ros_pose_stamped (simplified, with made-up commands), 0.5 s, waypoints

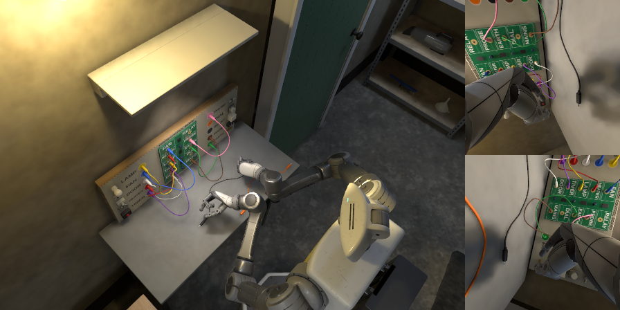R 626 -217 96, 56 -65 -51, 76 65 1, 9, tips 16 32 135, 17 69 135, 7 47 80, -11 43 71. L 575 104 99, 22 83 -51, -97 26 0, 9, tips 16 -33 134, 16 -69 135, 7 -47 80, -11 -44 71. Base. Camera 113 529 1492, 35 -43 -83, -72 -69 6
right_pose: {position: {x: 0.6256, y: -0.2172, z: 0.0964}, orientation: {x: 0.365, y: 0.789, z: -0.205, w: 0.450}}
right_gripper: {position: 0.0092}
right_thumb: {thumb_x: 0.0155, thumb_y: 0.0323, thumb_z: 0.1346}
right_index: {index_x: 0.0168, index_y: 0.0686, index_z: 0.1353}
right_middle: {middle_x: 0.0072, middle_y: 0.0469, middle_z: 0.0797}
right_ring: {ring_x: -0.0106, ring_y: 0.0435, ring_z: 0.0713}
left_pose: {position: {x: 0.5751, y: 0.1036, z: 0.0990}, orientation: {x: -0.529, y: 0.688, z: 0.303, w: 0.394}}
left_gripper: {position: 0.0089}
left_thumb: {thumb_x: 0.0156, thumb_y: -0.0328, thumb_z: 0.1341}
left_index: {index_x: 0.0164, index_y: -0.0687, index_z: 0.1353}
left_middle: {middle_x: 0.0071, middle_y: -0.0471, middle_z: 0.0797}
left_ring: {ring_x: -0.0107, ring_y: -0.0435, ring_z: 0.0714}
base: {forward: 0.0000, left: 0.0000, turn_left: 0.000}

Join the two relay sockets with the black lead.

right_pose: {position: {x: 0.6203, y: -0.2204, z: 0.0137}, orientation: {x: 0.458, y: 0.737, z: -0.263, w: 0.422}}
right_gripper: {position: 0.0084}
right_thumb: {thumb_x: 0.0158, thumb_y: 0.0323, thumb_z: 0.1346}
right_index: {index_x: 0.0165, index_y: 0.0692, index_z: 0.1354}
right_middle: {middle_x: 0.0071, middle_y: 0.0468, middle_z: 0.0798}
right_ring: {ring_x: -0.0106, ring_y: 0.0434, ring_z: 0.0710}
left_pose: {position: {x: 0.5731, y: 0.1088, z: 0.0120}, orientation: {x: -0.424, y: 0.759, z: 0.243, w: 0.430}}
left_gripper: {position: 0.0117}
left_thumb: {thumb_x: 0.0156, thumb_y: -0.0308, thumb_z: 0.1341}
left_index: {index_x: 0.0164, index_y: -0.0707, index_z: 0.1353}
left_middle: {middle_x: 0.0070, middle_y: -0.0467, middle_z: 0.0796}
left_ring: {ring_x: -0.0107, ring_y: -0.0436, ring_z: 0.0712}
base: {forward: 0.0002, left: 0.0000, turn_left: 0.000}
